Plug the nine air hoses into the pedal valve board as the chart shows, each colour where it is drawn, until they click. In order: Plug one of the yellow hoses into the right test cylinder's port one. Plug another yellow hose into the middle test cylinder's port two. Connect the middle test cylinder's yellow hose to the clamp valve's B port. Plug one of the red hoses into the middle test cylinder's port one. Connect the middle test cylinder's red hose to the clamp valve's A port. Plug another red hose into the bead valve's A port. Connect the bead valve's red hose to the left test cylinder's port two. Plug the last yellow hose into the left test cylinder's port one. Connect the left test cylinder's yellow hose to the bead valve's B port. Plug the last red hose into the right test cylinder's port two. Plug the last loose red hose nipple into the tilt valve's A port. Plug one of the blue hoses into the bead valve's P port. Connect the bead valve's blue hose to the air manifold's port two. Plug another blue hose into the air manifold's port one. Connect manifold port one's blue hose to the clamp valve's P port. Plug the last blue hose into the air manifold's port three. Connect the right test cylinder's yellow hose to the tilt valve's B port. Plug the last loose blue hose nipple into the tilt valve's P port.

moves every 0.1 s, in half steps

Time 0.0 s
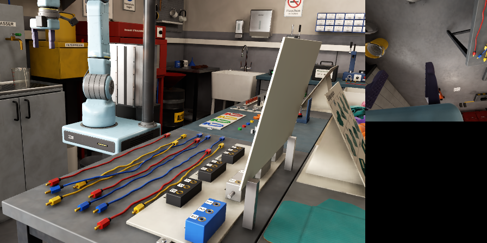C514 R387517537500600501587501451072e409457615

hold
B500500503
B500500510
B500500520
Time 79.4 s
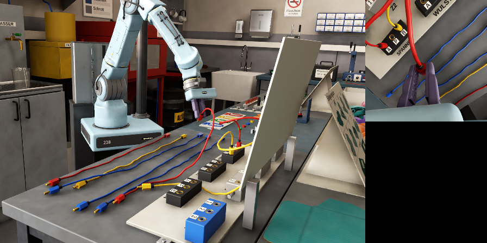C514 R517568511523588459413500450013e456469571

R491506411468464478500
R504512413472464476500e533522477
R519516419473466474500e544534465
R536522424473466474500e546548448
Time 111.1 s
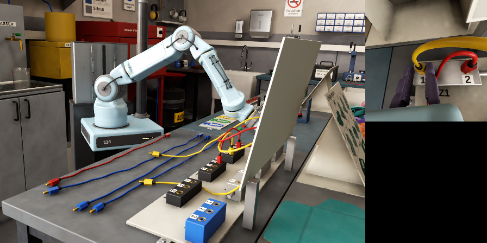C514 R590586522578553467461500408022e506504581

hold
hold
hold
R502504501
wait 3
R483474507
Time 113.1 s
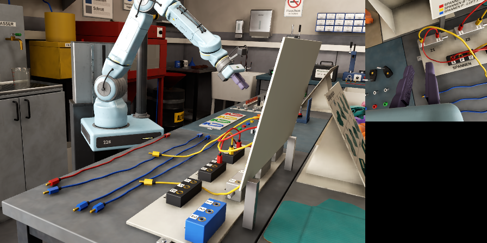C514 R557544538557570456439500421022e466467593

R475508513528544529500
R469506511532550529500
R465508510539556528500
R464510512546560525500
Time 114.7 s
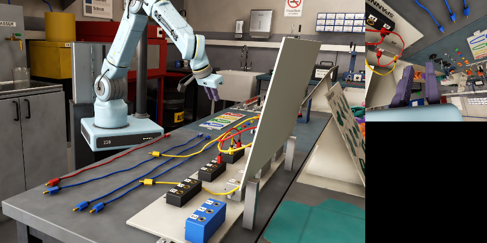C514 R529556537541588523452500588022e460469577

R469522474499584502500e491482545
R470522475499584502500e493486542
R470522472500586500500
R471522470500586500500
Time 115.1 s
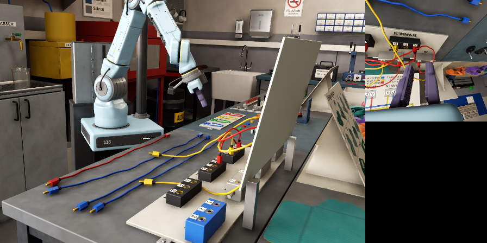C514 R522560531547588494515499599022e459465585

R470524472499584502500
R470524472499582502500
R471522473500578500500e556514548
R472524471502578501500
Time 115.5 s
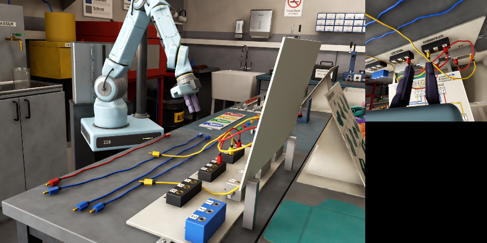C514 R515565525534588468570499572022e465466594

R473522474501578503500
R469522469499580502500
R469522469499582502500
R469520469499582502500
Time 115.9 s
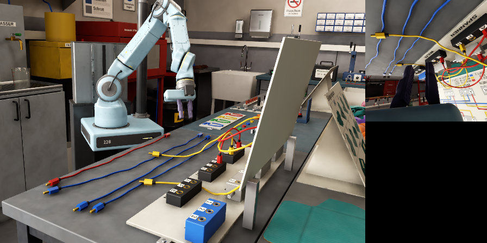C514 R508570518510589455598499519022e487478607

R470520472499580502500
R465522472501580503500
R463524471502582501500
R462528470502586501500
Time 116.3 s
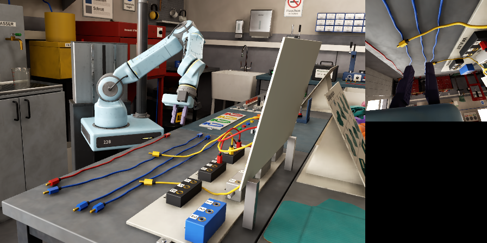C514 R501574512481588457591500459022e508501611

R461530472500586500500
R462532473500586500500
R462532477502586501500
R465536481502586501500
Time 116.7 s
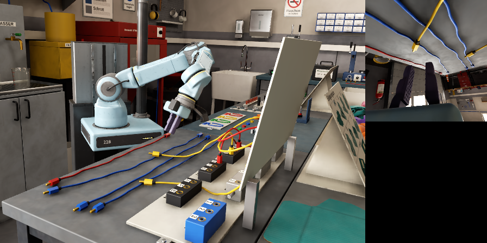C514 R492580507459588478547500412022e518521599

R469540486500586500500e512570420
R480530491500558500500e504546446
R490514497501526498500e500518475
hold
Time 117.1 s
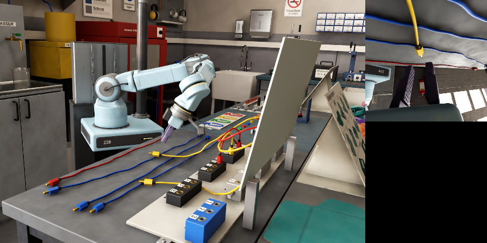C514 R488586505453588497505500400022e519531587

hold
hold
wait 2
R500498500
hold
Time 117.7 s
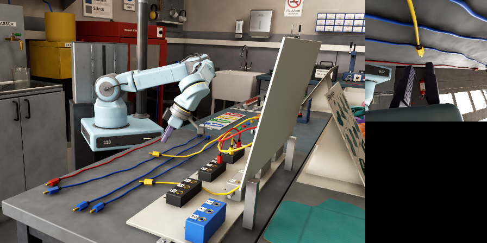C514 R488586505454589498505500400022e519531587

hold
hold
R494520499500510500500
R488538501500520500500
R491530500500516500500
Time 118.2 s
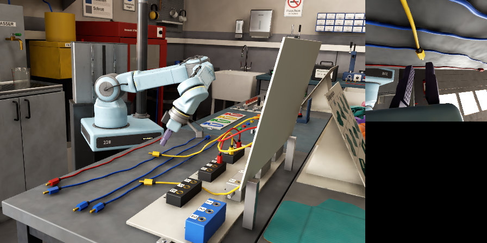C514 R487590505453588501498500400022e520534585

R497510501500506500500
hold
hold
R487522500501500503500
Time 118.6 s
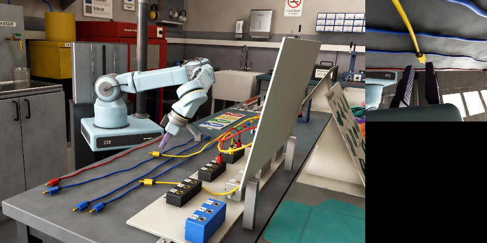C514 R486592505453588502495500400022e520535584

R474542502500502504500
R478542502
R490526501
R496512503
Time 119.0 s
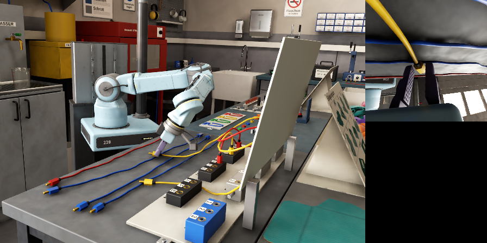C514 R482599505452587502494500400022e521540583

hold
R501500503
R502502501502500501479
hold
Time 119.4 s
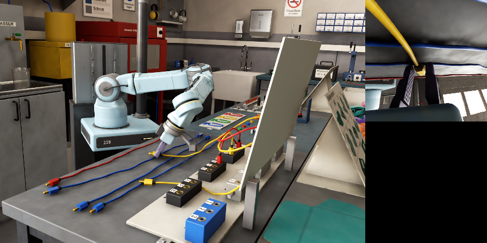C514 R482600505451587503494500400021e521540583

R500500500500500500500
hold
hold
hold
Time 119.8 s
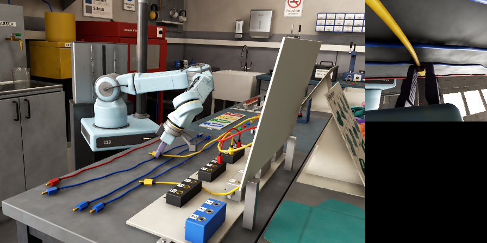C514 R482600506451587503494500400015e521540583

hold
hold
R507474499500500496500
R514446499499500488500
R517432498497498471500e480420503
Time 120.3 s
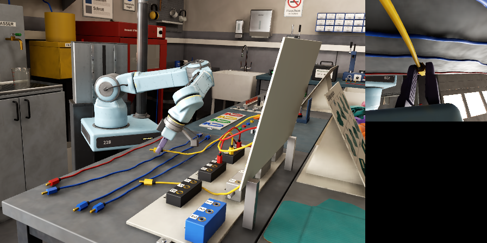C514 R484594505455589503494500400015e520535584

R518434496497498455500e470406497
R520434488498498449500
R521438477498500449500
R524450465498500449500
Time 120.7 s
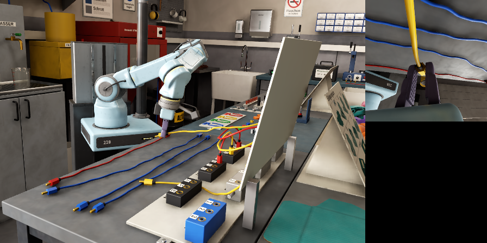C514 R488580503488599501495500400015e511514581

R526460457499498447500
R526476448499498447500
R525486441498498449500
R526492439496498448500e452484429
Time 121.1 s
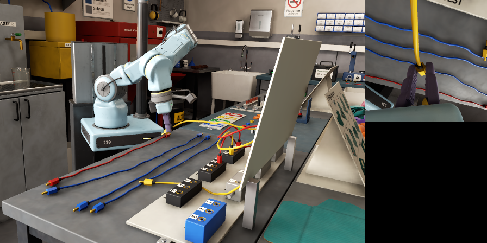C514 R494575492526596500497501400015e500503569

R530492441497498446500e452492429
R533490443499498447500e451498430
R536484447499498447500e453502436
R540478451499500447500
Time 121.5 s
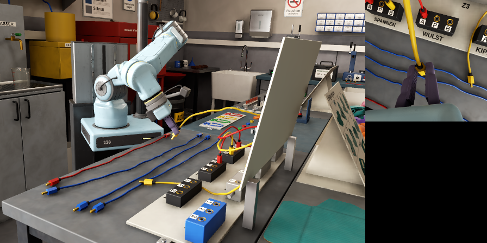C514 R500572481557582499498500400015e490502554

R543476455499500447500
R545476459499498447500
R547476459498498449500
R559484454500498462500
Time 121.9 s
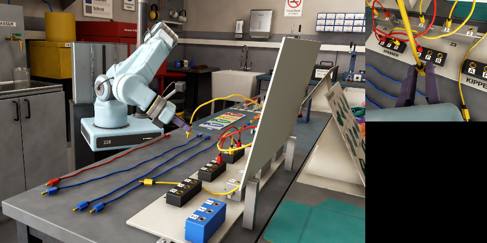C514 R510566470586551499498500400015e482505543

R571502450502500476500
R562546456499500488500e521576466
R543586471
R524592486
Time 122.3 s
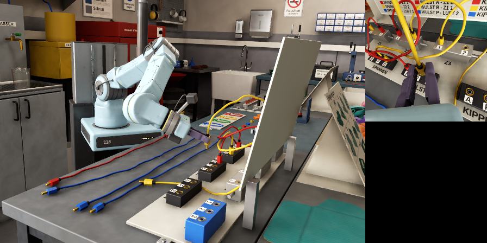C514 R522574461591541499499500400015e484519536

R510572494
R503540499
R502516501
hold
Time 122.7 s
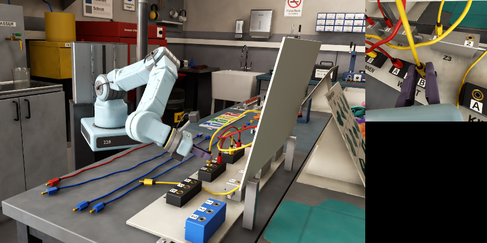C514 R524584460591541499499499400015e485525533

hold
hold
hold
hold
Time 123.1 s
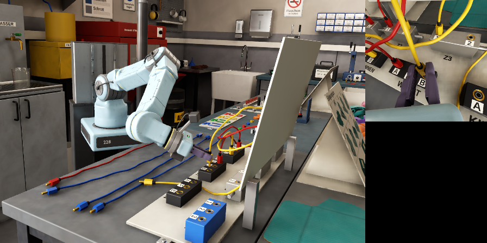C514 R524584460591541499499500400015e485525533

R502508501504500502500
R504514502504500505500
R504514502
R502510501
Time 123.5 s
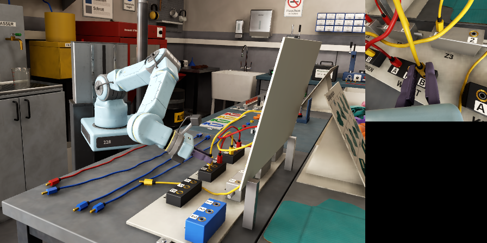C514 R524586461590543500499502400015e485527533

R500510500
R498512499
R500508500
hold
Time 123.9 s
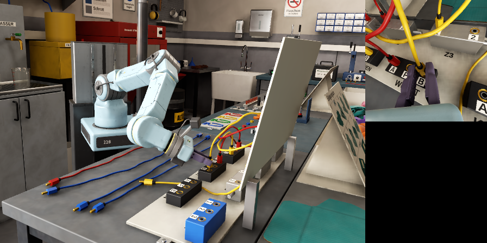C514 R524588461591542499499501400015e485528533

hold
R500514500
R500522500e507518499
R500530500
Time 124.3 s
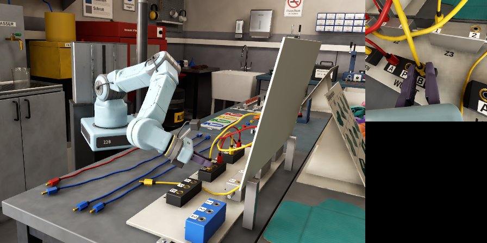C514 R524589461591541500499502400015e486529533

R502532501
R502532501
R500522500
R500512500
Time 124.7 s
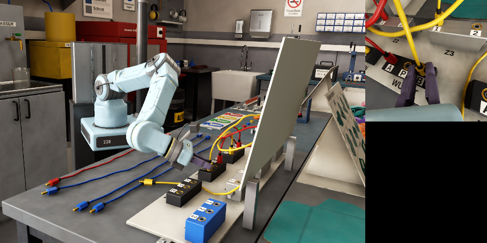C514 R524590461591541499499501400015e486531532

R500502500
R500500500
hold
hold
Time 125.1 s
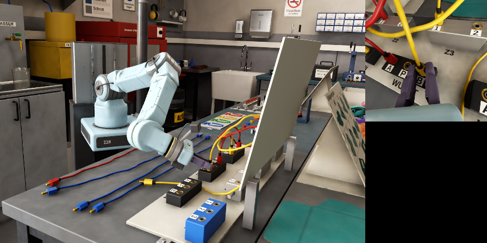C514 R524590461591542499499501400015e486530532

R500500500499500502510
R500500500499500502506
hold
hold
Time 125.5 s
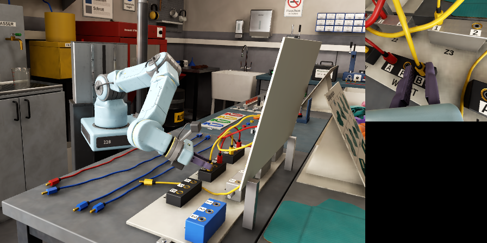C514 R524590461590543499499501400022e486530533

R486490501
R462476500
R444446502
R443416508e474434511
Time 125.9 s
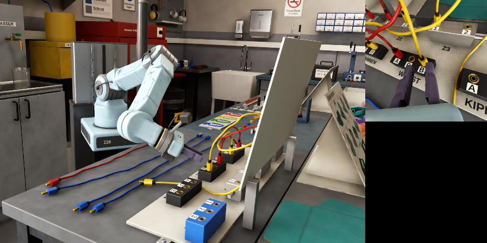C514 R516582461590543499499501400022e483524532

R441410520501492510500
R434432533500482530500
R422460531495474543500
R413486519493470546500
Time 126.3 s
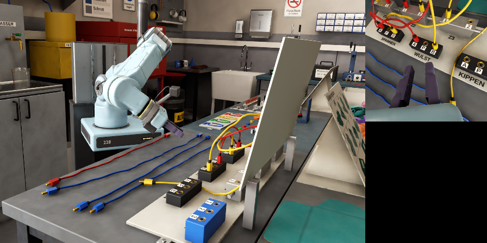C514 R503570467581558508510500400022e477509537

R403504502492468548500
R400512491490468547500
R401516485486468547500e483508482
R402518479484470546500
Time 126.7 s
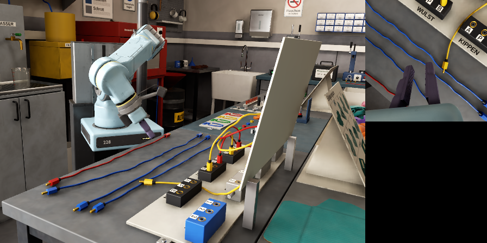C514 R480572465549585519535500406022e471508534

R405520478480470546500
R404518480479470543500
R404516480477468542500
R403516477473468542500e515506506
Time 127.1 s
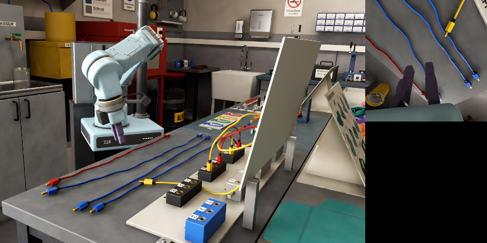C514 R459575461517598512556500417022e470508532

R405516478470470538500e524506511
R403518477468470537500
R403518477467470536500
R403520477465470536500
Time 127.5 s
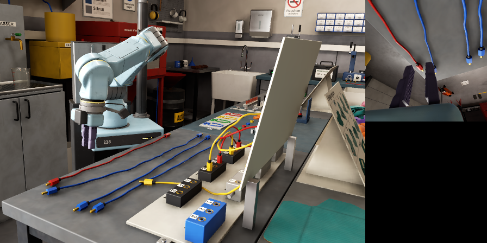C514 R438579456491599489573499432022e474509535

R412530477462470532500e520510509
R425542475462470527500e517516502
R439550478466476525500e506512497
R461552484477486517500
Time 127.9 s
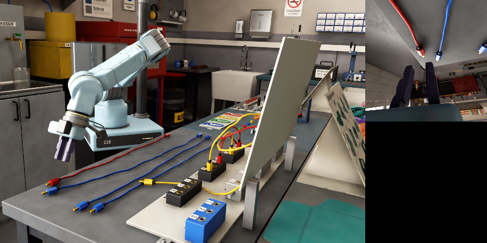C514 R423588452478590463585499448022e476511535

R483544489488492509500
R495526493
hold
hold
hold
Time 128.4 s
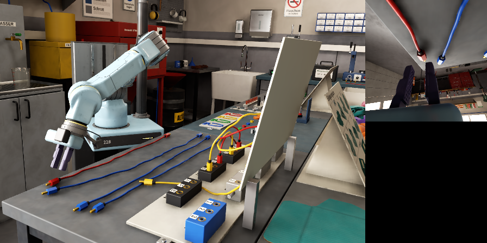C514 R422592451476588459586500450022e475512533

hold
R493526487497502501500
R488548475
R489546478
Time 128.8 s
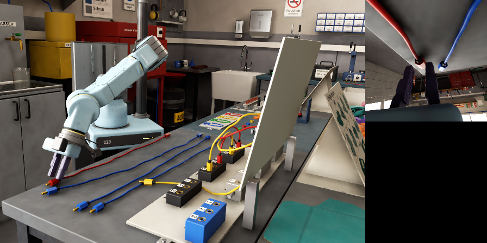C514 R421599448476588459586500449022e474516530

R496526491
R498510499
R497504501
hold
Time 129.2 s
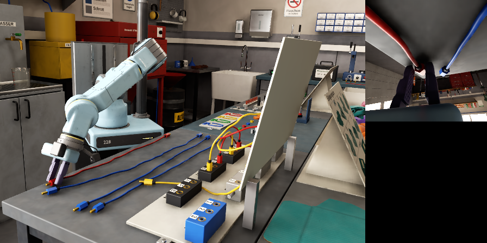C514 R420601447476588459586500449021e473518528

R497502501
R497502501500500500479
hold
hold
